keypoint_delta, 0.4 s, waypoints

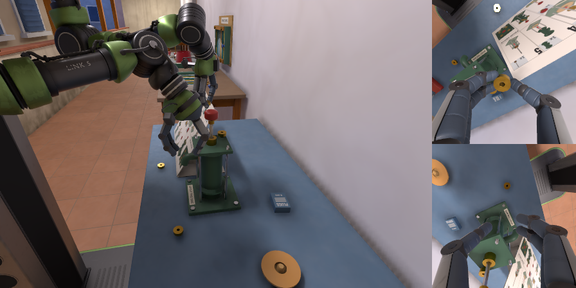R -75 291 492, 1 100 0, -99 1 15, 40, tips 0 -29 145, 12 29 147, -12 28 146. L -28 235 706, 0 100 0, 49 0 87, 18, tips 0 17 143, 12 -17 146, -12 -18 146. Base. Camera 1259, 1 49 87, 100 -1 0

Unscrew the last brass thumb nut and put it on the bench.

R552405589496501476504500524t500499499i500500500m500501500 L418586572495499488506499515t500472485i500525489m500526488 B500500500
